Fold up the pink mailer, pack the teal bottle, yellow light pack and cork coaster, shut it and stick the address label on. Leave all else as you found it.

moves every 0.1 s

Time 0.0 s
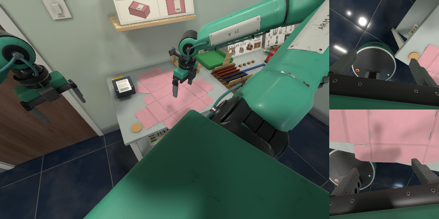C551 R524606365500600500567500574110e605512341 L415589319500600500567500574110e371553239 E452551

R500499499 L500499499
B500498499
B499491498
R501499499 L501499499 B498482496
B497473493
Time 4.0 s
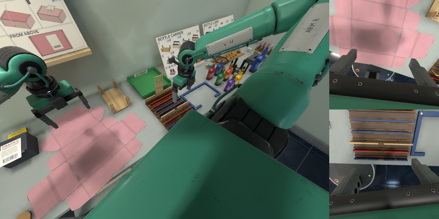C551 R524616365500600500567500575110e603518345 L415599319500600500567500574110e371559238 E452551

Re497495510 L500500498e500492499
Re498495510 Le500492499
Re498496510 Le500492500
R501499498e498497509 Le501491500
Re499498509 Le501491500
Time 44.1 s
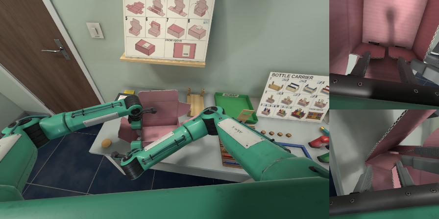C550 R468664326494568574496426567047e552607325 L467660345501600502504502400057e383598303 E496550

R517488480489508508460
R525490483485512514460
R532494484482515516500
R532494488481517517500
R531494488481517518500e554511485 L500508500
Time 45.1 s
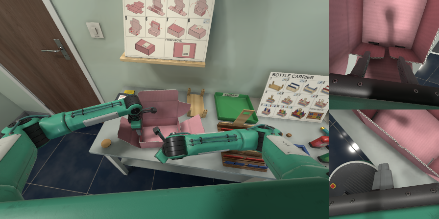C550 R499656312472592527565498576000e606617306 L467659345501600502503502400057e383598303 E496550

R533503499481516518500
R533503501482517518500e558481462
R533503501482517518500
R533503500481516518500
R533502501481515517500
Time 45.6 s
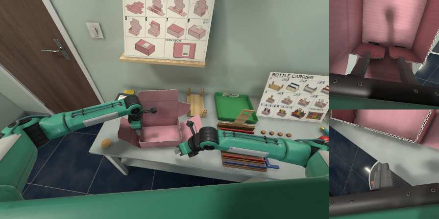C550 R517658312446584507577546545000e636607284 L467660345501600502504502400057e383598303 E496550

R535502502482516517500
R541506503485514515500
R547509505486512514500
R550510507488511512500
R550511508489511510500
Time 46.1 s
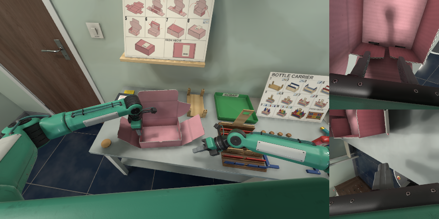C550 R542661315426567503567574508000e653590266 L467660345501600502504502400057e383598303 E496550

R530507504493506507500
R508502501
R498500500500500500500
hold
hold
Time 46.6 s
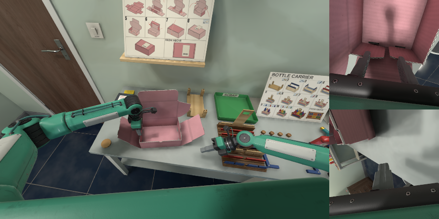C550 R550664317422563503563578500000e655587262 L467660346501600502504502400057e383598303 E496550

R499499499
hold
hold
R498500499
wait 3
R498504519500502500500
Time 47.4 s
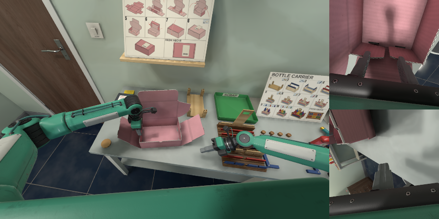C550 R549664316422563503563578500000e655587262 L467660346501600502504502400057e383598303 E496550

R497509539500505500500
R497507546500506500500
R496504546500506500500
R496501545500506500500e486513522
R495498543500505499500
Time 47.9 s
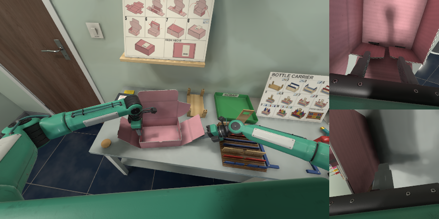C550 R548667340422562511562579493000e648597272 L467660345501600502504502400057e383598303 E496550

R488489531500501499500
R481480516500497500500
R476477506500492500500
R472479500500487501510
R470486499500488501500
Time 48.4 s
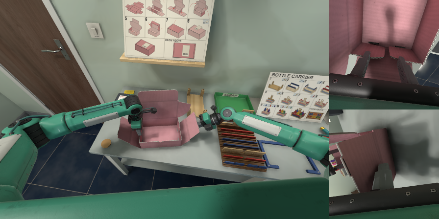C550 R537657349421562502562579499000e642600283 L467660345501600502504502400057e383598303 E496550

R469492499500492501517
R469493498500496500500
R469492497500499498524e487501519
R476495498501500496500
R484500498501500494526
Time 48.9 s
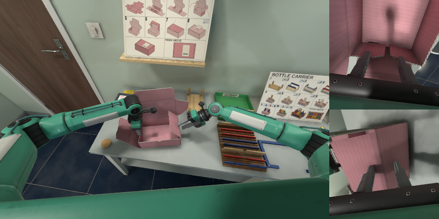C550 R522653348423564497564577504040e635602292 L467659345501600502504502400057e383598303 E496550

R485506498500500489500
R486510499501500485511
R490511499501500483500 L499508499499500500500
R495510499501500482500 L498508499
R497509499501500481500
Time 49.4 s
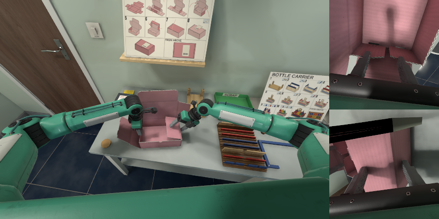C550 R517657348440580497580560505072e627599302 L467659345501600502503502400056e383598303 E496550

R498509499501500481493
R499509500501500481500
R501509500501500481489
R502509500501500481500
R503510499501500481491e474494521
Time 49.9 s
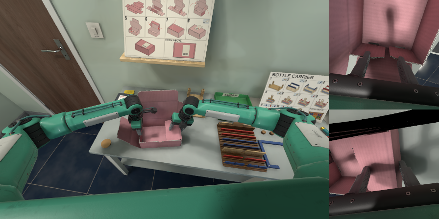C550 R517663348475597499597525506060e615597314 L467660345501600502503502400056e383598303 E496550

R504510499501500481500
R505510499501499481491
R507508500501499481500
R509506500501500483490
R512502500500500488488
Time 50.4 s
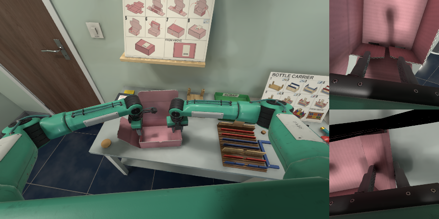C550 R521667348510600502599490506034e603595322 L467660345501600502503502400056e383598303 E496550

R511500500501500495490
R507504502505500504487
R503511504509499510500
R503516505512499510492
R503521505514500508500
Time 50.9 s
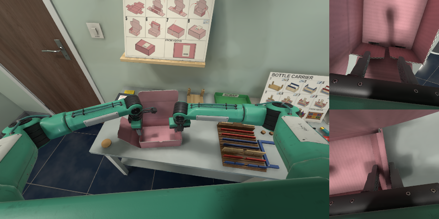C550 R522668350500599513600499506021e609596319 L467660346501600502503502400057e383598304 E496550

R504524504516500503500
R504523501517500500500
R504524500511500498500e500511494
R505523500503500498492
R504517499499500499495
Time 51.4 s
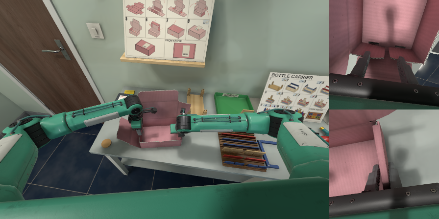C550 R522673351496593536600502506018e612600315 L467660346501600502503502400057e384599304 E496550

R504517499499500499491
R503513499499500499492
R503509499499500499483
hold
hold
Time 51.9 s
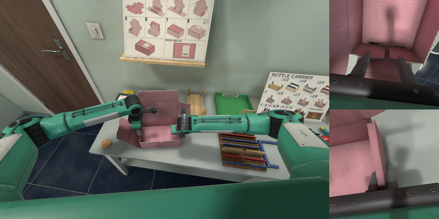C550 R523675351496594535600502506009e612601314 L467660346501600502503502400057e383598303 E496550

hold
hold
R500511499
R500513499499499500510
R500514499499500500504
hold
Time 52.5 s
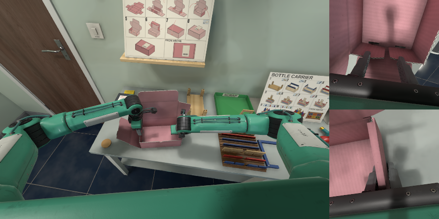C550 R523676350497594534600501506019e612601315 L467660346501600502503502400056e383598303 E496550

hold
R502510500501500498511
R504509501502500495500
R505509501502500493500
R504508501502500494500
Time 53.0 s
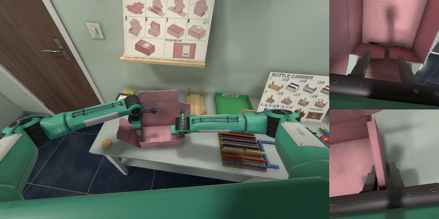C550 R524676350502594533600496506024e610601316 L467660346501600502503502400056e383598303 E496550

hold
hold
hold
R501509501502500500500
hold
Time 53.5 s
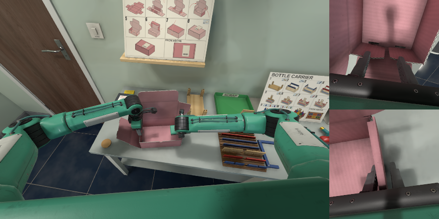C550 R524676350503594534600494507024e610601316 L467660346501600502503502400056e383598303 E496550

hold
L499496495498497498500
L498486489496493496460
L498484479493486492460
L498488469489479489460
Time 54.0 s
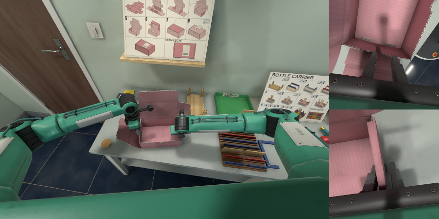C550 R524676350503594534600494507024e610601315 L466655338511599494519492402019e379598300 E496550

L498492465487475487470
L498493464487474486500
L498493464487474486500
L497495466487474486500
L494500470487474485500
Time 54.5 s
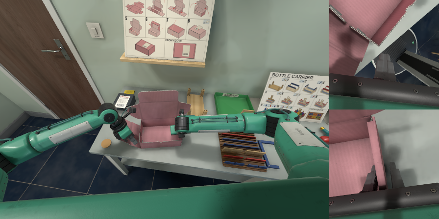C550 R524676350503594534600494507024e610601316 L465651319542589484557460428000e365603280 E496550

L489506474487473485500
L486511478487474486500e473493453
L484514481487474486500
L481516486488474486500
L477518490488474486500
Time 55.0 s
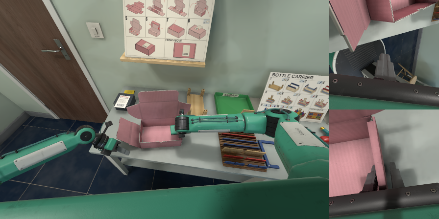C550 R524676350503594534600494507024e610601316 L455658309571570493567430475000e351599254 E496550

L473520496487474485500
L472519500488476486500
L482512501493485493500
L495504500498495498500
hold
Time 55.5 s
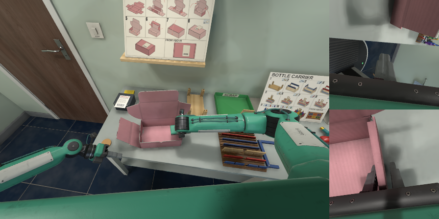C550 R524676350503594534600494507024e610601316 L446665309581558506558419504000e346594241 E496550

hold
hold
hold
L498502520
L496505539
L497504545
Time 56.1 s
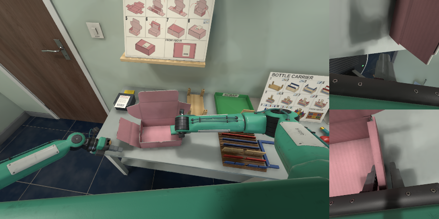C550 R524676350503594533600494507024e610601316 L445666320581558506558418504000e349599245 E496550

L498502545
L498500545e514514529
L500498544e514511530
L509490533
L518481520500499501500
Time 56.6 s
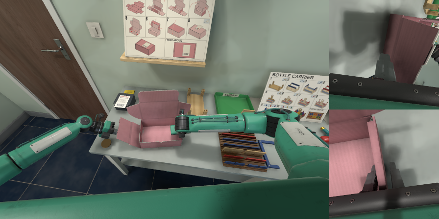C550 R524676350503594534600494507024e611600316 L447663341581558505558419504000e357606259 E496550

L524478510500499502500
L527481504500500502510
L528488501500500502500
L528494501500500502513
L529494502500500502500
